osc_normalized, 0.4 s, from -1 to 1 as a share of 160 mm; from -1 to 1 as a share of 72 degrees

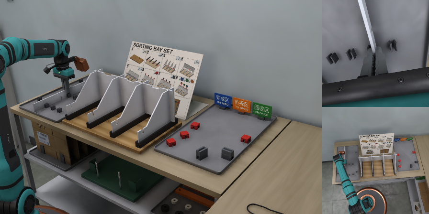R 623 129 43, 0 0 -100, 19 98 0, 4. Base. Camera -789 -1164 827, 79 42 -44, 45 -89 -5

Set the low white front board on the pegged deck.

[-0.002, -0.001, 0.265, 0.000, 0.000, 0.000, 1.00, 0.000, 0.000, 0.000]
